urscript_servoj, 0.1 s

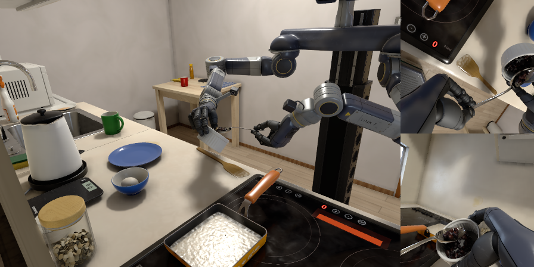R joints 56 87 -102 90 53 3 58, 630 -130 138, 42 61 -67, 77 16 62, 79, tips 15 -1 126, 23 94 126, 6 92 125, -10 43 56, -22 42 51. L joints 30 63 -65 91 87 -71 123, 490 -61 125, -13 -98 -12, -32 -7 95, 0, tips 15 -39 123, 24 -50 126, 7 -50 125, -10 -43 55, -22 -42 51. Torso joints 507. Camera 1151 387 447, -63 -68 -38, -72 69 -6
servoj([0.9773, 1.5258, -1.7796, 1.5728, 0.9303, 0.0561, 1.0062]) # right
rq_move(46) # right
set_thumb([0.015, -0.001, 0.126]) # right
set_index([0.023, 0.094, 0.126]) # right
set_middle([0.006, 0.092, 0.125]) # right
set_ring([-0.010, 0.043, 0.056]) # right
set_little([-0.022, 0.042, 0.051]) # right
servoj([0.5177, 1.1062, -1.1382, 1.5906, 1.5243, -1.2465, 2.1523]) # left
rq_move(255) # left
set_thumb([0.015, -0.039, 0.123]) # left
set_index([0.024, -0.050, 0.126]) # left
set_middle([0.007, -0.050, 0.125]) # left
set_ring([-0.010, -0.043, 0.055]) # left
set_little([-0.022, -0.042, 0.051]) # left
set_torso([0.507])

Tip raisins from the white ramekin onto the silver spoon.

servoj([0.9635, 1.5853, -1.8151, 1.5695, 1.0038, 0.0478, 1.0966]) # right
rq_move(84) # right
set_thumb([0.018, 0.046, 0.121]) # right
set_index([0.021, 0.070, 0.126]) # right
set_middle([0.006, 0.069, 0.121]) # right
set_ring([-0.011, 0.043, 0.055]) # right
set_little([-0.021, 0.041, 0.052]) # right
servoj([0.5136, 1.1308, -1.1212, 1.5984, 1.5463, -1.2774, 2.1816]) # left
set_thumb([0.018, -0.078, 0.101]) # left
set_index([0.017, -0.028, 0.115]) # left
set_middle([0.004, -0.030, 0.112]) # left
